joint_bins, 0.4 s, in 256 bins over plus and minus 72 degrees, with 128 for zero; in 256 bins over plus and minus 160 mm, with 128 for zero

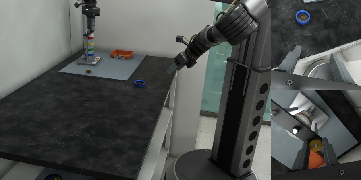R joints 85 63 -117 50 -64 18 -113, 456 -699 982, 0 0 -100, 25 -97 0, 27. L joints 60 9 -123 111 -9 -46 -103, 298 -92 895, 16 -63 -76, -97 -26 0, 62. Torso joints 899. Base. Camera 1145 935 1348, -49 -78 -39, -86 51 4

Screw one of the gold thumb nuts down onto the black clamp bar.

119 130 150 125 120 118 203 49 128 128 128 128 128 128 128 144 128 128 128 128
